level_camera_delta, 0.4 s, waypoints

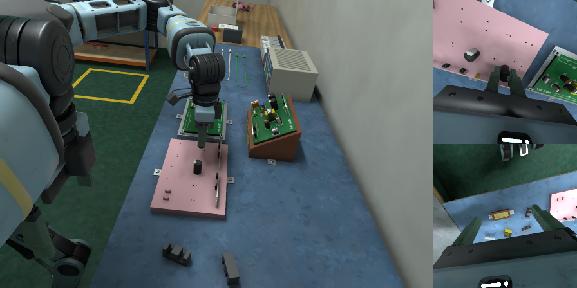R -168 324 274, 0 100 0, 5 0 100, 110. L 5 491 692, 0 100 0, -7 0 100, 21. Base. Camera 545, 6 59 81, 100 -9 0

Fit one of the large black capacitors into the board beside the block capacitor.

R500500500 L510486609500441500494 B500500500
